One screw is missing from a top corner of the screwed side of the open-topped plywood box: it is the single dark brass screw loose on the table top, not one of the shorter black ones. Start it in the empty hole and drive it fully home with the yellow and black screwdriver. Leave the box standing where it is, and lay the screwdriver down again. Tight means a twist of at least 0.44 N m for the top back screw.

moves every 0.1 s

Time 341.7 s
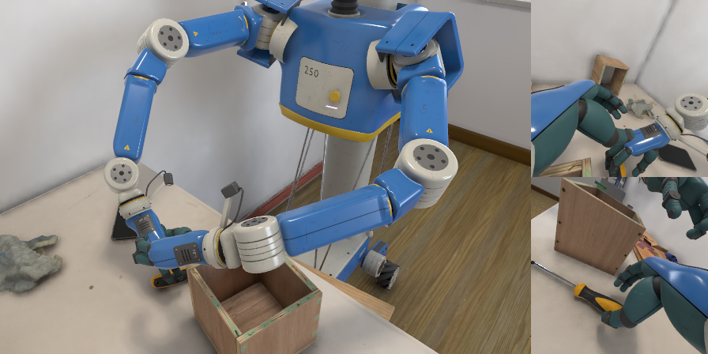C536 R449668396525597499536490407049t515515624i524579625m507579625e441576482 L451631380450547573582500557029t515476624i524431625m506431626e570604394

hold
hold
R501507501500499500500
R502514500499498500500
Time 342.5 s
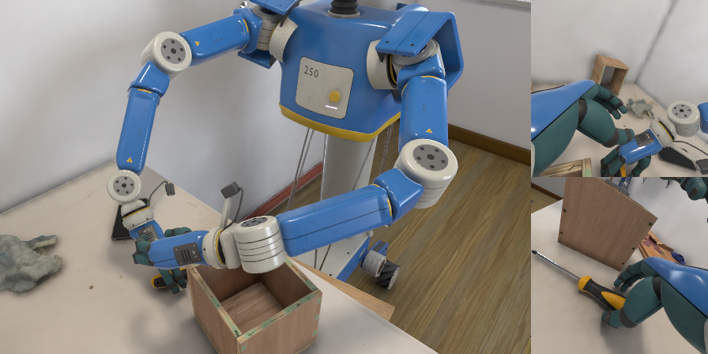C536 R450675395525597499539490408049t515515624i524579625m507579625e442583481 L451631380450547573582500557029t515476624i524431625m506431626e570604394

hold
Rt500506500i500495500m500496500
hold
Rm500496500
Rt500504500i500496500m500496500
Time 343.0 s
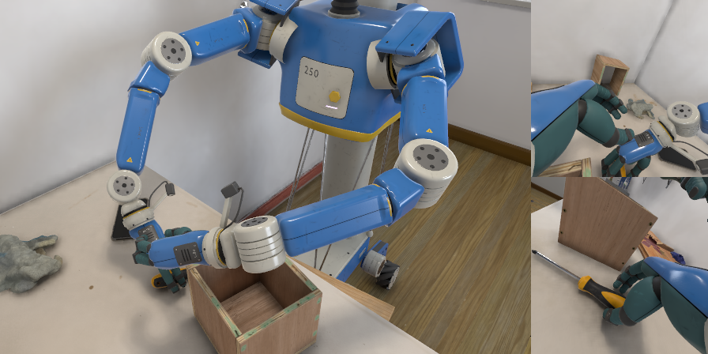C536 R450675395525597499539490408040t515520624i524574625m507575625e442583481 L451631380450547573582500557029t515476624i524431625m506431626e570604394

Rt500504500i500496500m500496500
Rt500504500i500496500m500496500
Rt500504500i500496500m500496500
Rt500499500i500496501m500496501
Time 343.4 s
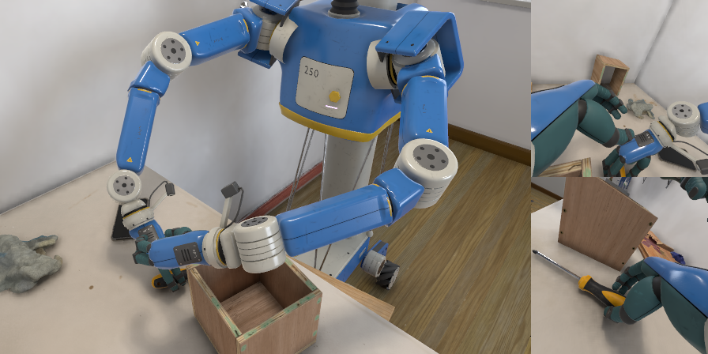C536 R450675395525597499539490408031t516523625i524569625m507570625e442583481 L451631380450547573582500557029t515476624i524431625m506431626e570604394

Ri500496501m500496501
Ri500495500m500495500
Ri500493500m500494500
Ri500493500m500494500
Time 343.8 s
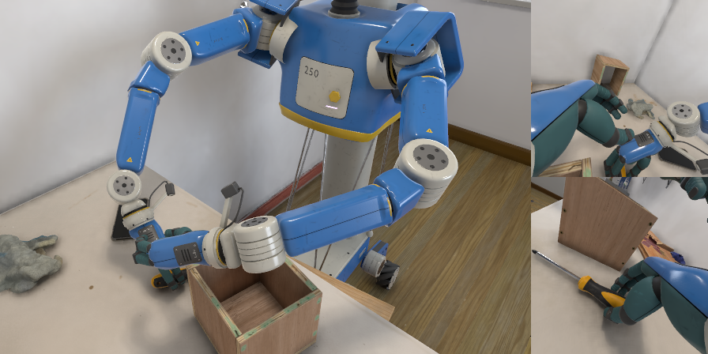C536 R450675395525597499539490408028t515521625i524564626m507565626e442583481 L451631380450547573582500557029t515476624i524431625m506431626e570604394

Ri500499500m500497500
Rt500510498i499497498m500498498
Rt501518496i499494497m499496497
Rt501522495i498491497m499493497
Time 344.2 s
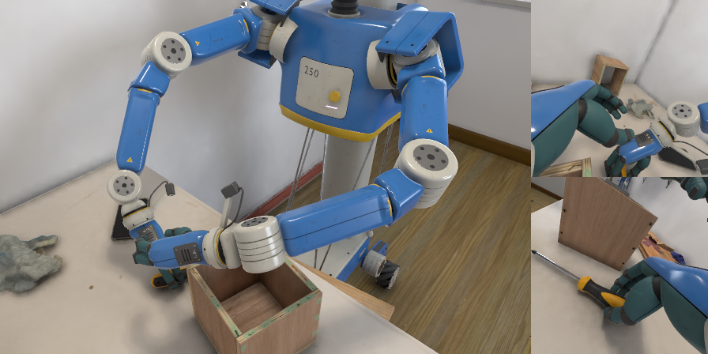C536 R450675395525597499539490408025t515522624i524562625m506563625e442583481 L451631380450547573582500557029t515476624i524431625m506431626e570604394

Rm499492497
Ri498490497m500491496
Rt502518495
hold
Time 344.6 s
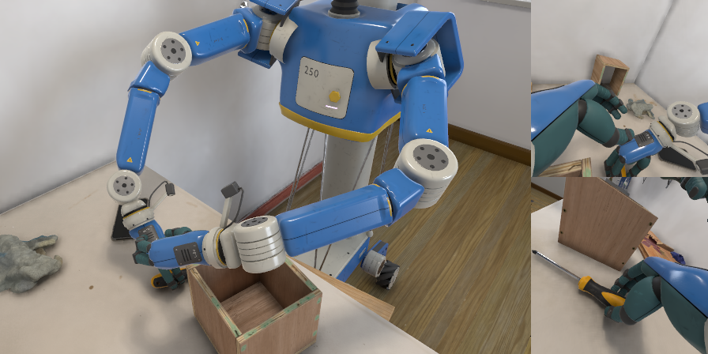C536 R450675395525597499539490408024t515524624i524562626m506563625e442583481 L451631380450547573582500557029t515476624i524431625m506431626e570604394

hold
R499488504
R497479507499502500500
R493475510499509500500
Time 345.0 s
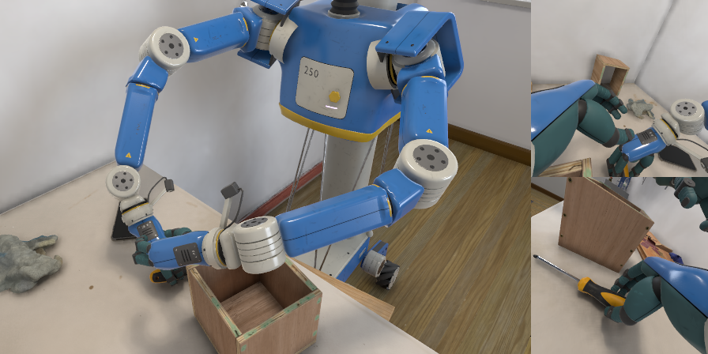C536 R450672396525597499538489408024t515523624i524562626m507563625e440579482 L451631379450547573583500557029t515476624i524431625m506431626e570604394

R492479513499516500500
R491483514499519500500
R492487514499520499500
R492489513499520499500
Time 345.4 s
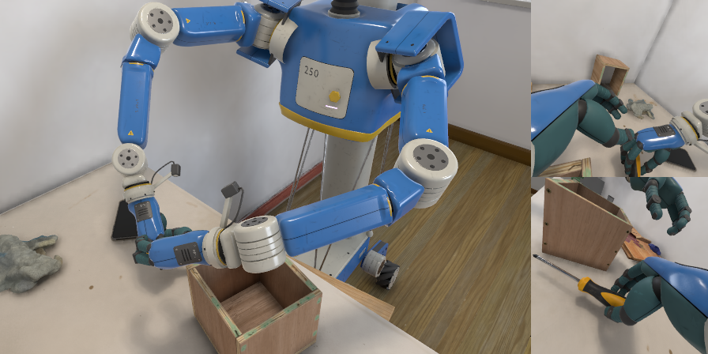C536 R446665401524597491514488402024t515523624i524562626m507563625e434569491 L451631380450547573582500557029t515476624i524431625m506431626e570604394

R492490513499520499500
R492490513499520500500
R493491513499519500500
R493491512499520500500
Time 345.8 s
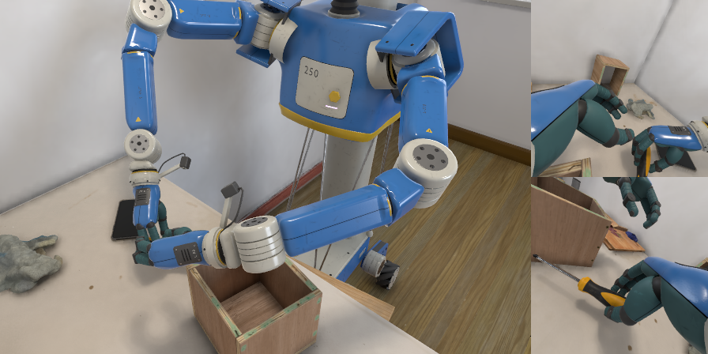C536 R442662405520597484486486402024t515523624i524562626m507563625e430566501 L451631380450547573583500557029t515476624i524431625m506431626e570604394

R493491512498520500500
R493491512498520500500
R492491513498520500500
R493490512497519501500
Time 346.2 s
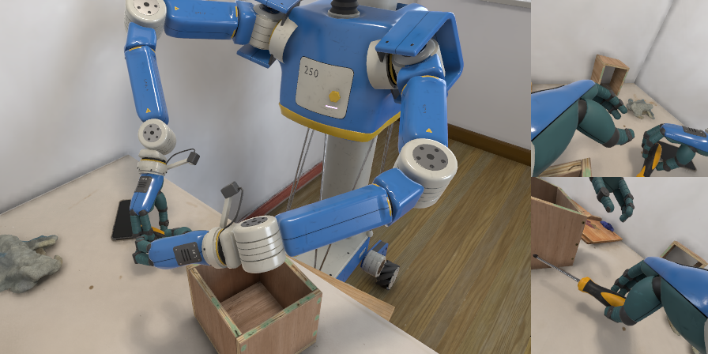C536 R439659410515596476458484411024t515523624i524562626m507563625e425567509 L451631380450547573583500557029t515476624i524431625m506431626e570604394

R494490512496519502500
R496490510494518504500e496509508
R498490509492516507500e497511504
R500489508490514510500e498512501
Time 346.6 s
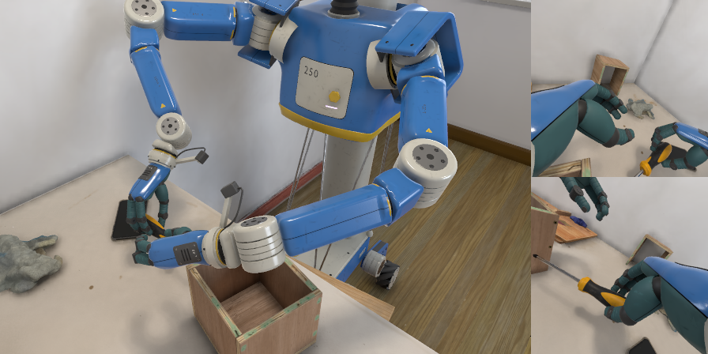C536 R436655414502594466438474426024t515523624i524562626m507563625e423571514 L451631380450547573583500557029t515476624i524431625m506431626e570604394

R500488506488511511500
R502490505487509512500
R503490503487507514500
R504491503487506515500e503518488
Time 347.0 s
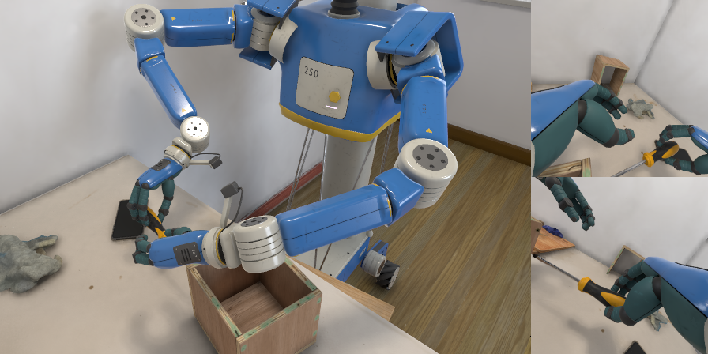C536 R436651415481585451435452441024t515523624i524562626m507563625e423578513 L451631380450547573582500557029t515476624i524431625m506431626e570604394

R504491502487505515500e504517486
R504491502487505515500e505518486 Le497501501
R504491502487505515500m499492498e506519485
R504492502487505515500e507519484
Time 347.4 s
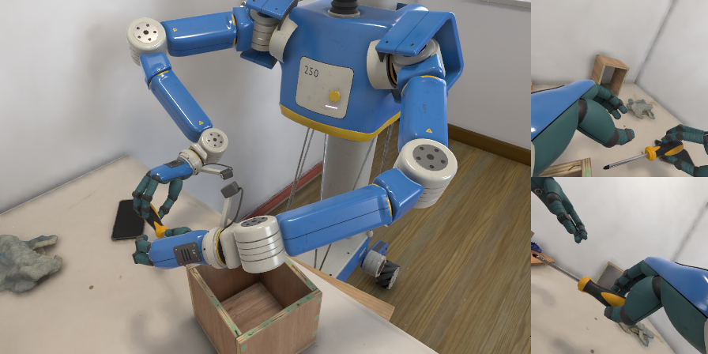C536 R437647415460569439444429456024t515523624i524562626m506563625e425585507 L451631380450547573582500557029t515476624i524431625m506431626e569604394

R503492501488504514500
R503495501492503509500
hold
hold
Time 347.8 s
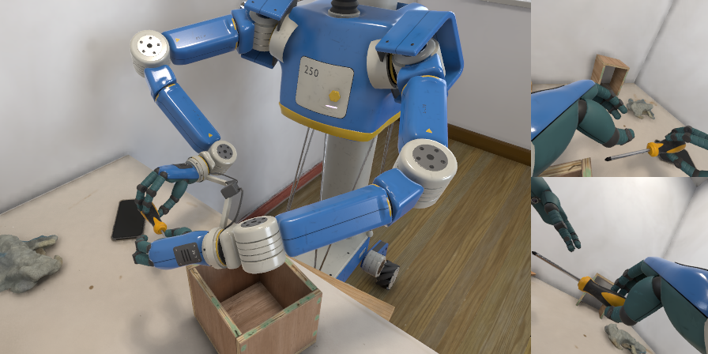C536 R437645415449555434453418468024t515523624i524562626m506563626e427590503 L451631380450547573582500557029t515476624i524431625m506431626e569604394

hold
R505499496
R509499491
R510498490
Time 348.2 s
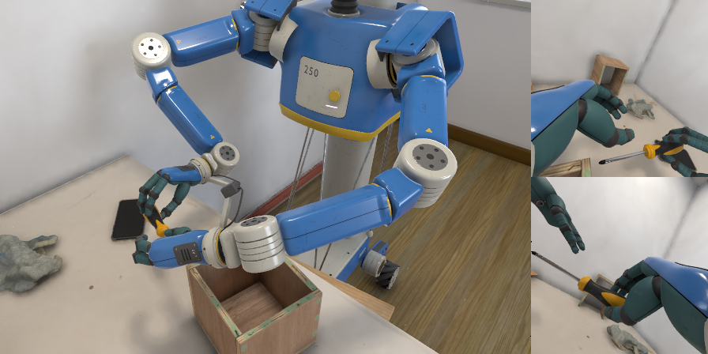C536 R439645413449555434453418467024t515523624i524562626m506563626e428591502 L451631380450547573582500557029t515476624i524431625m506431626e569604394

R508498492
R505498496
hold
hold
hold
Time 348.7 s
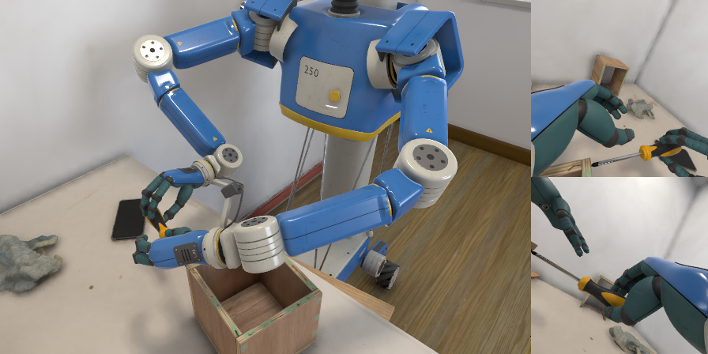C536 R441645411449556434453418467024t515523624i524562626m506563626e429591500 L451631380450547573582500557029t515476624i524431625m506431626e569604394

R501498500
hold
hold
R501498500
R502498500
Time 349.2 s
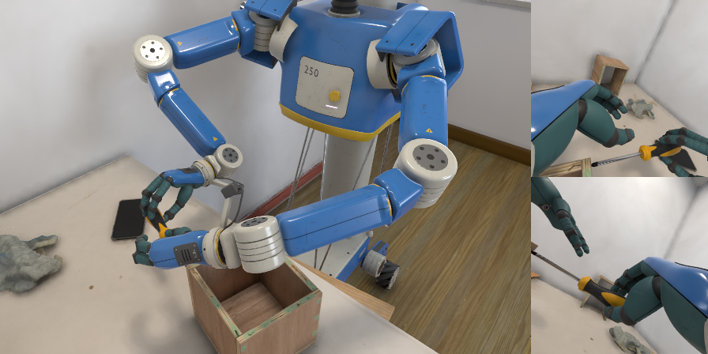C536 R441645411449556434453418467024t515523624i524562626m506563626e429592500 L451631380450547573582500557029t515476624i524431625m506431626e569604394

R502499499
hold
R501498500
hold
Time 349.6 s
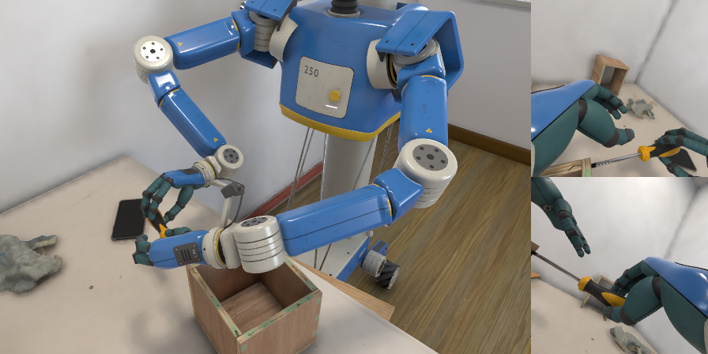C536 R441645410449556434453418467024t515523624i524562626m506563626e429592499 L451631380450547573582500557029t515476624i524431625m506431626e569604394

hold
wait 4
R502498500
hold
hold
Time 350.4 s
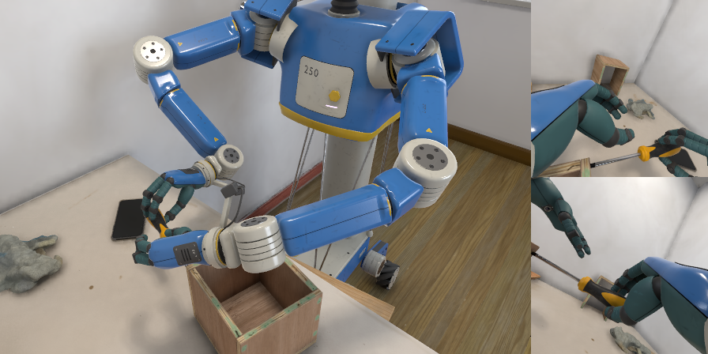C536 R441644410449556434453418467024t515523624i524562626m506563626e429592499 L451631380450547573582500557029t515476624i524431625m506431626e569604394

hold
L505503507503500502500
L509509513505500503500
L513515517507500505500
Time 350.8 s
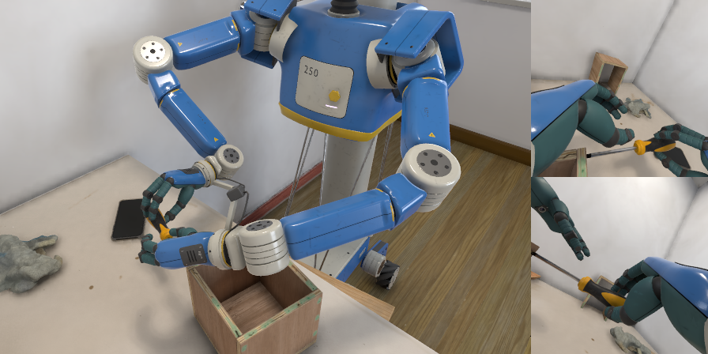C536 R441645410450556434453418467024t515523624i524562626m506563626e429592499 L453634383449543575582500557029t515476624i524431625m506431626e572607395

L514517518507500505500
L511520514506500504500
Rm500491496 L505518508
L502516504501500501500
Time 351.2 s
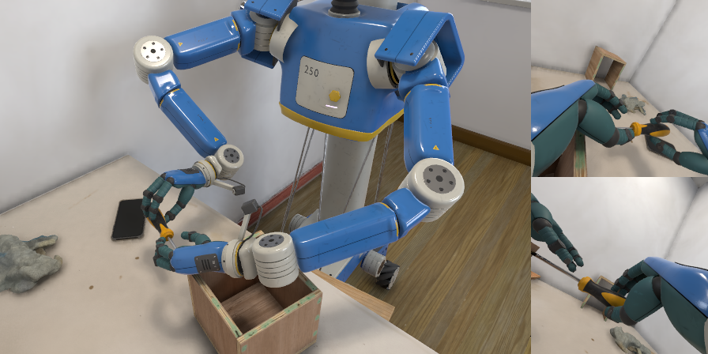C536 R442644410449556434453418467024t515523624i524562625m506563625e429592499 L456642388447535577582500557029t515476624i524431625m506431626e577616397

L501512502
L501508501
L501505501
R501499500 L501504501
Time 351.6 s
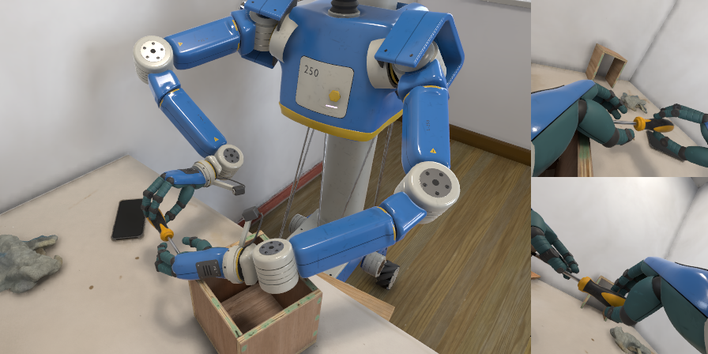C536 R442644410449555434453418467024t515523624i524562625m506563625e429592499 L456645388447535577582500557029t515476624i524431625m506431626e576619399

R501499499 L501505501
R502499498e502498496 L500507501e497502501
L500508501
hold
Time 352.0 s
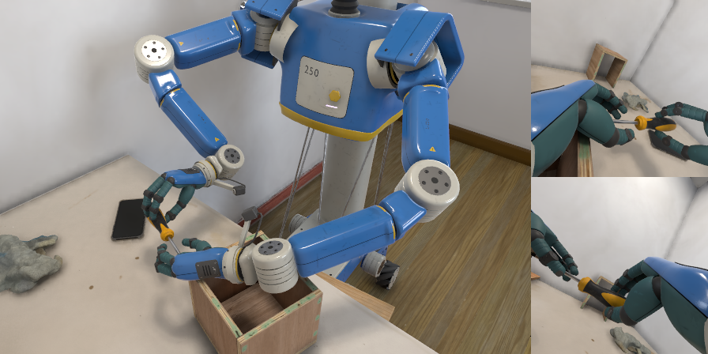C536 R442644410449555434453418468024t514523624i523562625m506563625e430591498 L456646388447537576582501557029t515476624i524431625m506431626e576618398

L501507501
hold
L501506501504500501500
hold
Rt504530491i498486495m499487494
Rt506540484i497480492m499482491
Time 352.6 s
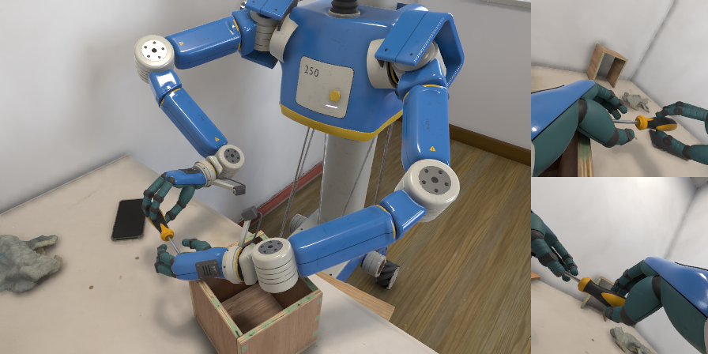C536 R442644410449555434453418468024t514523624i523561625m506563625e430591498 L456646388447538576582501557029t515476624i524431625m506431626e576618398

hold
R501499498t506541483i497479492m499481491
hold
Ri496479491
hold
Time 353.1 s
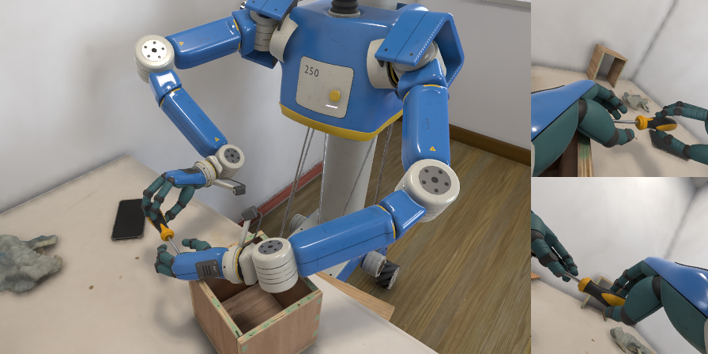C536 R442644410449555434453418468023t514523624i524561626m504562625e430591498 L456646388447538576582501557029t515476624i524431625m506431626e576618398

Lt500495500i500506500m500506500
R501500497501501500500 Li500510500
R501499496503502498500 Lt500495500i500505500m500506499
R500498495507502491500 Lt500496500i500505500m500505500
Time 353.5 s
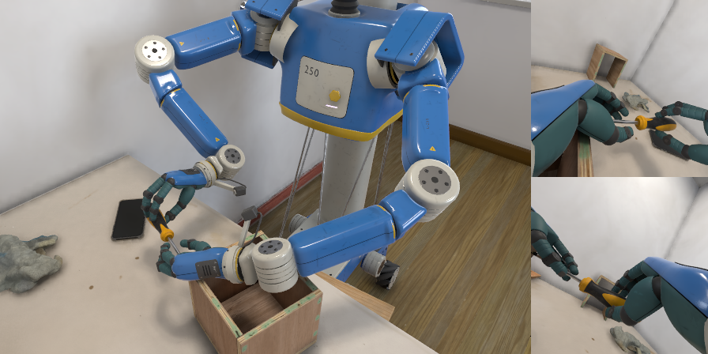C536 R442644409449557435452419467023t513523624i522561625m503562625e430591497 L456646388447538576582501557018t515471624i524439625m506437626e576618398

R498497495511500484500 Lt500496500m500504500
R497497495513499479500e491479514 Lt500496500
R497497495513499479500e492477513 Lt500497499i499502499m500502499
R499498496509499486500 Lt500498500i499500500m500500499
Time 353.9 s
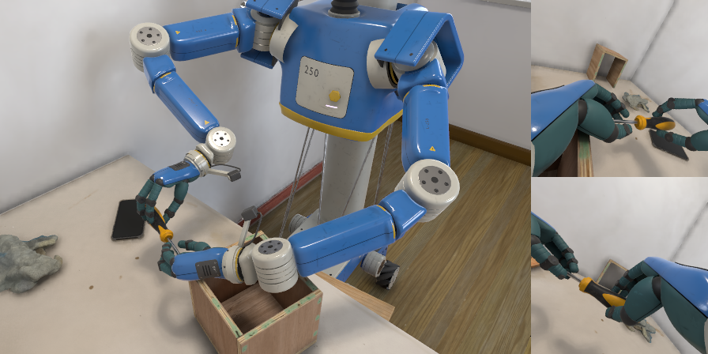C536 R441645409466578447434440455023t513523624i522561625m503562625e427584502 L456646388447538576582501557010t515466624i524441625m506441625e576618398

hold
Li500499500m500499500
hold
hold
R499499497504500495500
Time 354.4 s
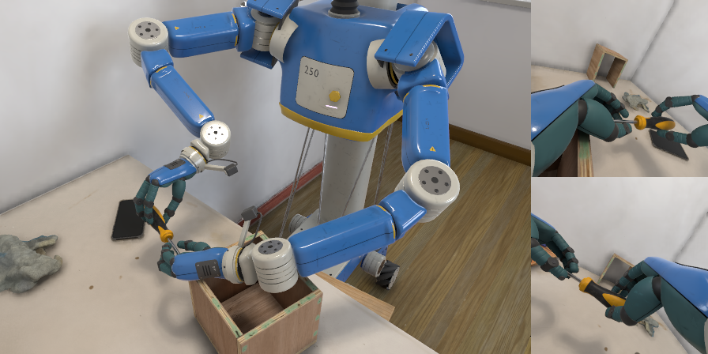C536 R441645409471581449431445453023t513523624i522561625m503562625e426583503 L456646388447538576582501557010t515466624i523441625m506441625e576618398

R498499496506500491500
R499499497505500492500
R500499498
hold
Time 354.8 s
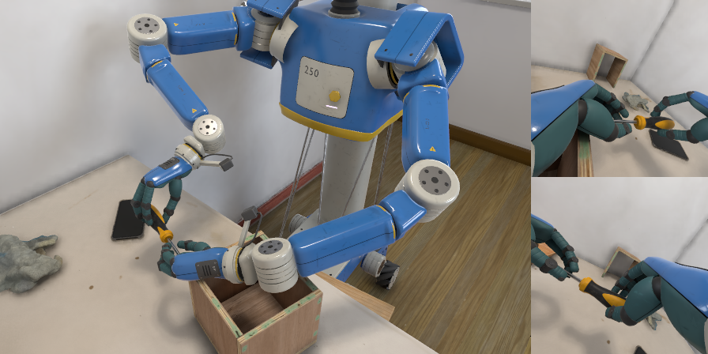C536 R441645408478586454427455449023t513523624i522561625m503562625e426581505 L456646388447538576582501557010t515466624i523441625m506441625e576618398

hold
R500500497503500495500
R499500497506500491500
R499499497505500493500
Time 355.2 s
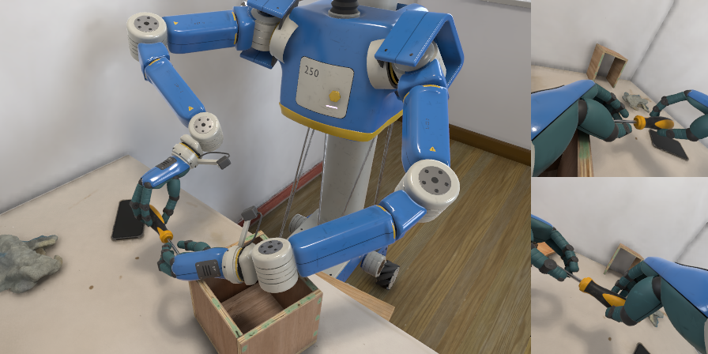C536 R441645408484589457424461448023t513523624i522561625m503562625e425580506 L456646388447538576582501557010t515466624i523441625m506441625e576618398

R500499498502500497500
hold
hold
hold
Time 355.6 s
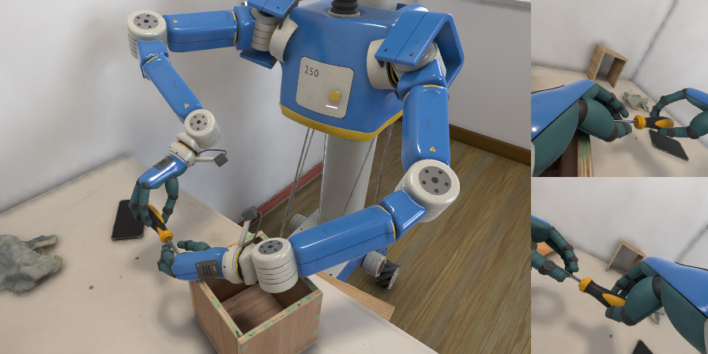C536 R440645408486590459423464447023t513523624i522561625m503562625e425579506 L456646388447538576582501557010t515466624i523441625m506441625e576618398

R500499498504500495500e501492499
R499499497506500491500
R499498497505500493500
hold
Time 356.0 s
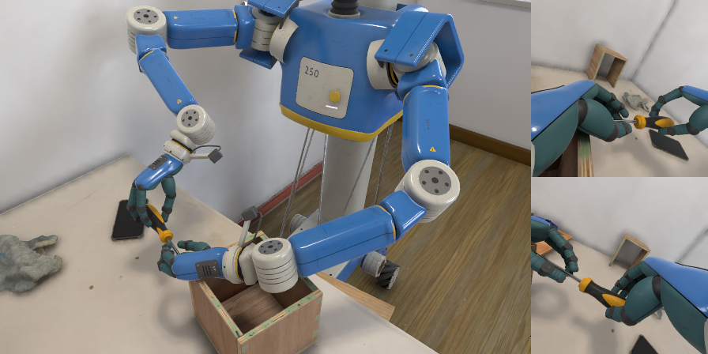C536 R440645408493593464421473445023t513523624i522560625m503562625e425576507 L456646388447538576582501557010t515466624i523441625m506441625e576618398

Rt508542482
hold
hold
R500500498504500495500
R499500497507500490500
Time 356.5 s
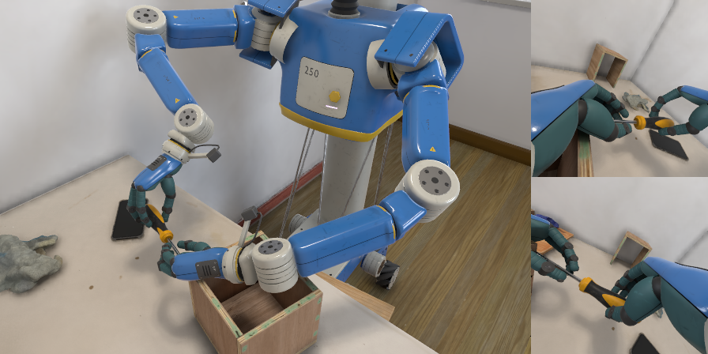C536 R440645408497594467420478444023t513523624i522560625m503562625e425576507 L456646388447538576582501557010t515466624i523441625m506441625e576618398

hold
R501499498502501496500
hold
hold
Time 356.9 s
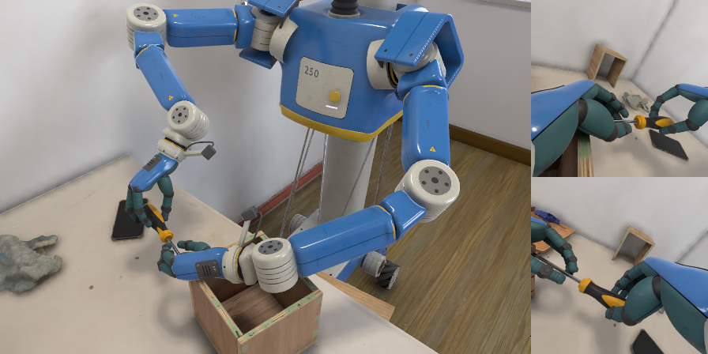C536 R440645408501595469419483444023t512522625i522559625m503561624e425575507 L456646388447538576582501557010t515466624i523441625m506441625e576618398

R500500498505500494500
R499500498507500490500i499482493m502483493
R500499498506500492500
R501500498
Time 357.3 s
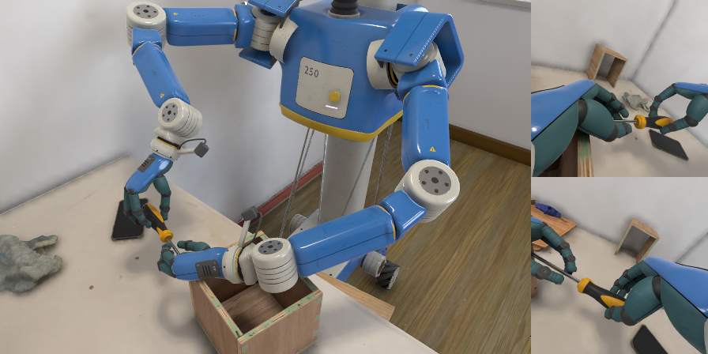C536 R440645408508596475418492444023t514522625i524558624m507561624e425574507 L456646388447538576582501557010t515466624i523441625m506441625e576618398

hold
hold
hold
R504500499498499502500 Lt500512500i500488500m500488500
R505500499495499507500e501501497 Lt500523500i500479501m500478501
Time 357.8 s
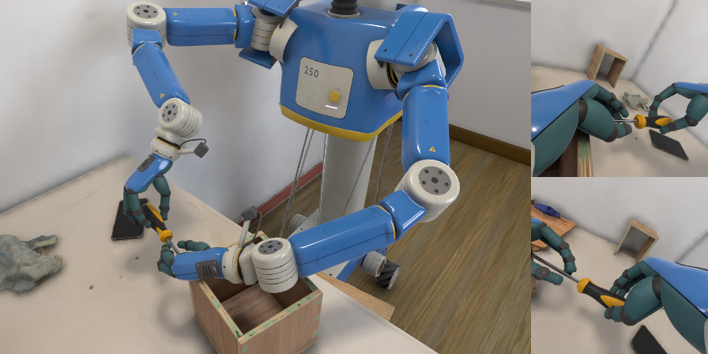C536 R439645408506596473418490444023t514522625i524558624m507561624e425574507 L456646388447538576582501557015t515468625i523438625m506438625e576618398

R505500500493499510500t508544481m498485494 Li500480500
R505500499493499510500 Lm500489500
R505500499496500506500
Ri496481492m499483492
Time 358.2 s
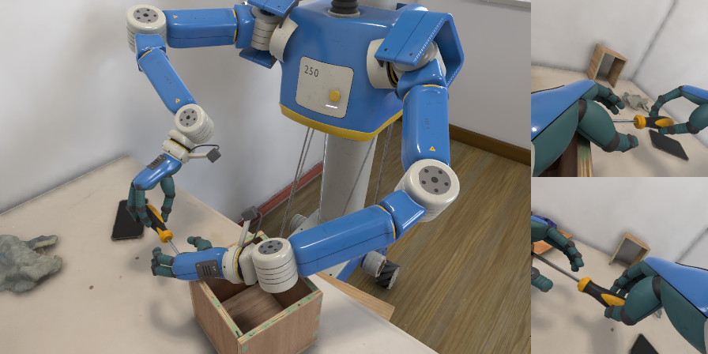C536 R440645408494593465420474446023t514523625i525560625m506562625e425576507 L456646388447538576582501557054t515488624i523419625m506419625e576618398

R502499497
hold
hold
R502499498t507538485i496484493m498486493
R501499500t506533488i496486494m498488495
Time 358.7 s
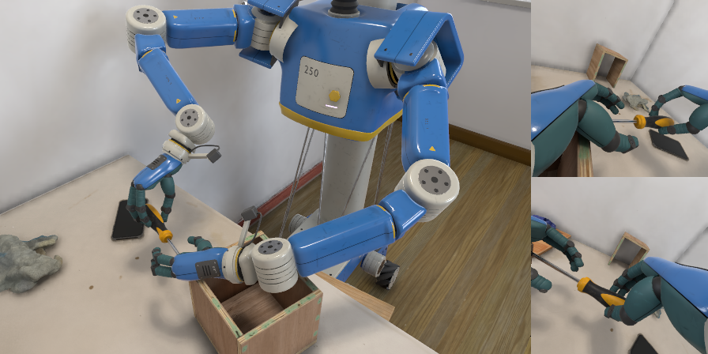C536 R440645408493593465420474446023t515523625i525560625m507562625e425576507 L456646388447538576582501557055t515489624i524418625m506418625e576618398

R500499501t506530490i497487495m499489496
R498500502t506528491i497488496m500490496
R497500504t505526492i498488496m500490496
R496500505t504525492i498489496m499491496
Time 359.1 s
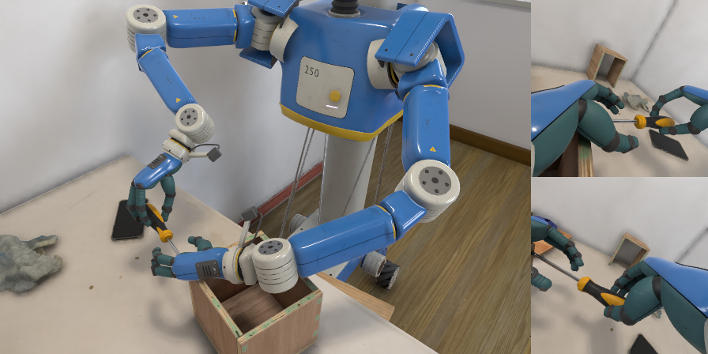C536 R440645409494593464421474445024t516523624i524561626m507563625e425576508 L456646388447538576582501557055t515489624i524418625m506418625e576618398

R494500506t504524493
R493500507t503523494m499491497
R493500508
R493500507i498489497m500492497
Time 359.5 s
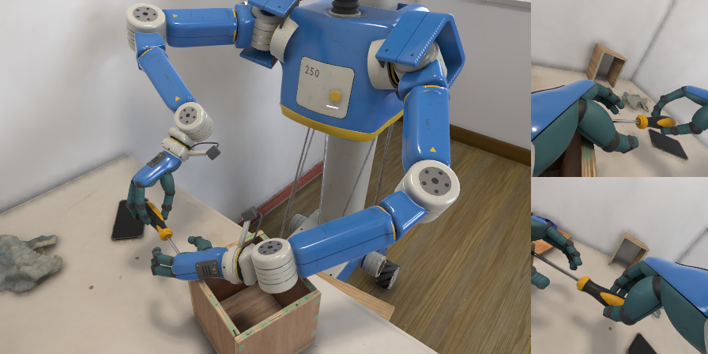C536 R439644410494593464421474445024t517523625i524561625m506563626e424576510 L456646388447538576583501556055t515489624i524418625m506418625e575618398

Rt502523494
Rt501522494
L502506500
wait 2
R496501502
R497501501
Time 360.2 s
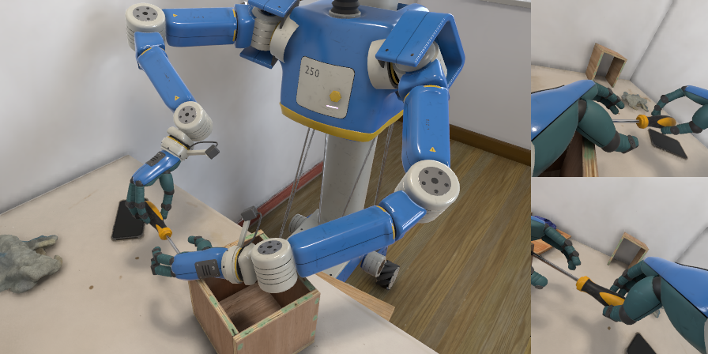C536 R439644410494593464421474445024t517523625i525561626m507563626e424576510 L456646388448538576583501556055t515489624i524418625m506418625e575618398

R498501500
R499500498
R500500497
R501500497
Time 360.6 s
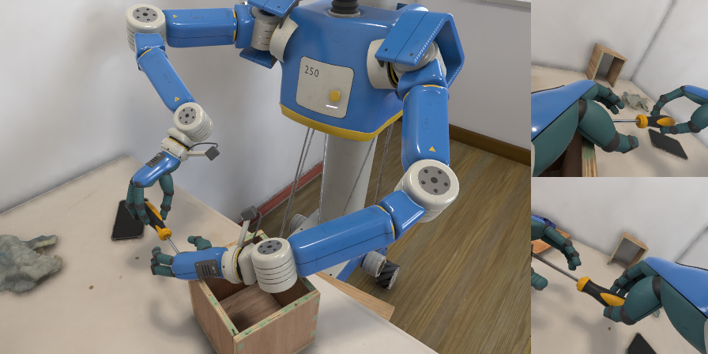C536 R439644410493593464420474446024t516523625i525561626m507563626e424576509 L456646388448538576583501556055t515489624i524418625m506418625e575618398

R503500496
R503500496500500500500
R504500497498499503500
R504500498496499506500e502502495
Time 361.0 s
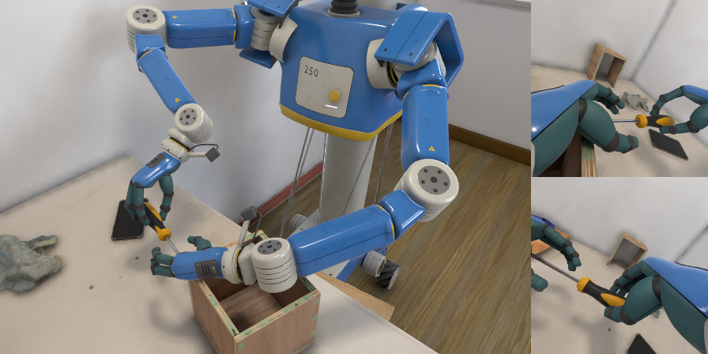C536 R439645409492593464421472446024t515523625i524561626m507563626e425577508 L456646388447538576583501556055t515489624i524418625m506418625e576618398

R505500498495500507500
R504499498495500506500
R504500498497499504500
hold
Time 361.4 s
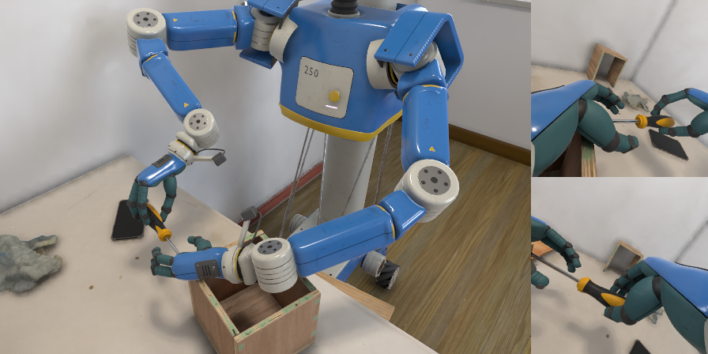C536 R439645409484589458423462448024t515523625i524561626m507563626e425578507 L456646388447538576582501557055t515489624i524418625m506418625e576618398

hold
hold
R503499498499500501500
R502499499498500502500
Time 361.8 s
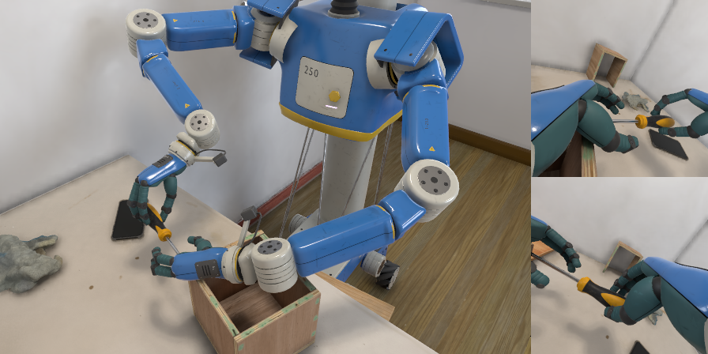C536 R439645409483589457424461449024t515523625i524561626m507563626e425578507 L456646388447538576582501557055t515489624i524418625m506418625e576618398

R502499501498500503500
R501499501
R499500502
R498500502
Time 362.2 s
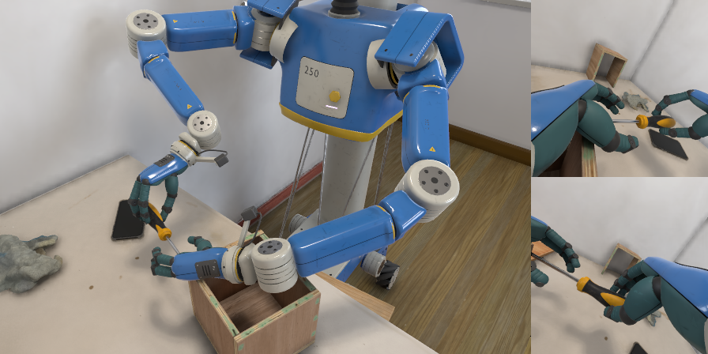C536 R439645410481588456425458449024t516523625i525561626m507563626e425579508 L456646388447538576583501556055t515489624i524418625m506418625e576618398

R498500503500500501500
R498499503
hold
hold
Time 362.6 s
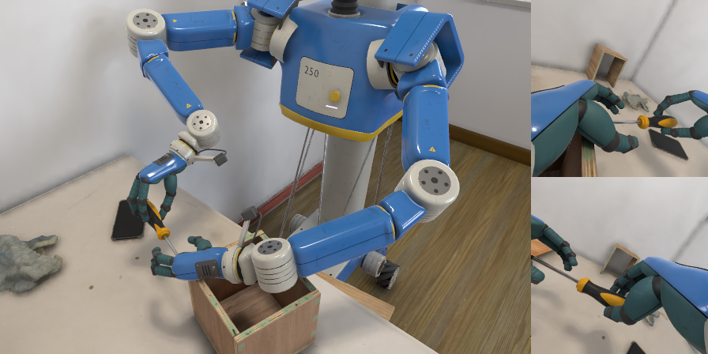C536 R438644411480587456425457449024t516523625i525561626m507563626e424579509 L456646388447538576583501556055t515489624i524418625m506418625e576618398

hold
hold
hold
R500501498
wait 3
